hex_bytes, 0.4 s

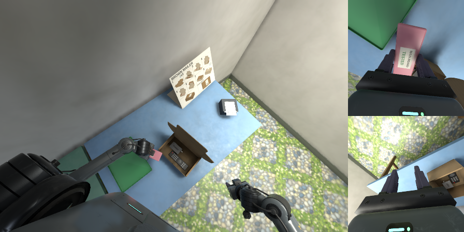R 317 802 -84, 9 98 15, -96 13 -25, 44. L -158 886 93, 0 100 1, 40 0 92, 58. Base. Camera 1810, 0 93 36, 100 0 0

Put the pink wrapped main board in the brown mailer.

80080080080080080087232CA20793814808BAB736800800800
